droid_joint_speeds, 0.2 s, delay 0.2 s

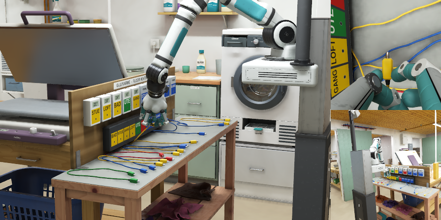R joints -37 51 101 -45 40 -46, 539 217 111, 24 -39 -89, -46 76 -46, 39, tips 0 28 100, 10 11 139, 16 22 108, -16 22 108, -12 -1 143. Torso joints 831. Base. Camera -346 2206 562, 38 -91 -18, -92 -38 0

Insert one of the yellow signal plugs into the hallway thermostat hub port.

[-0.06, 0.09, 0.08, -0.74, -0.22, 0.12, 0.76, 0.000, 0.000, 0.000, 0.000, 0.000, 0.000, 0.000, 0.000, 0.000, 0.000, 0.000, 0.000, 0.000, 0.000, 0.000, 0.000, 0.000, 0.000, 0.00]
